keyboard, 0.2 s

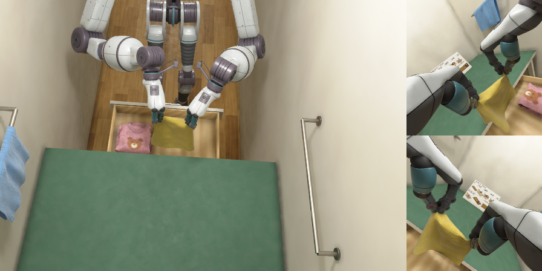R -32 1360 768, 4 97 -23, 9 -24 -97, 0, tips 17 43 152, 27 59 153, 7 58 153. L 105 1358 762, -13 98 -15, 47 20 86, 0, tips 20 -54 151, 29 -68 155, 6 -63 152. Base. Camera 2385, 10 88 46, 99 -11 0

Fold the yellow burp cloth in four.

R> d5 f3 w24 L> d5 f3 w25
